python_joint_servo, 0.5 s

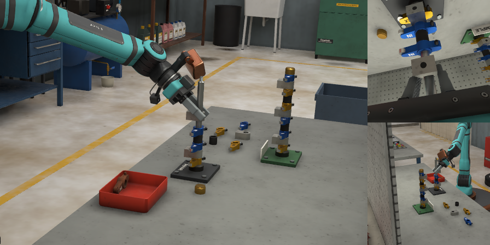R joints -68 -5 116 -54 48 82, 418 536 179, 73 22 -64, -29 96 0, 32. Camera 1331 -882 615, -55 79 -26, 81 58 5
arm.servo_j([-1.192, -0.089, 2.021, -0.949, 0.831, 1.429])
arm.gripper.move(0.032)

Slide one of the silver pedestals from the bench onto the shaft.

arm.servo_j([-1.193, -0.077, 2.050, -0.981, 0.808, 1.482])
arm.gripper.move(0.022)
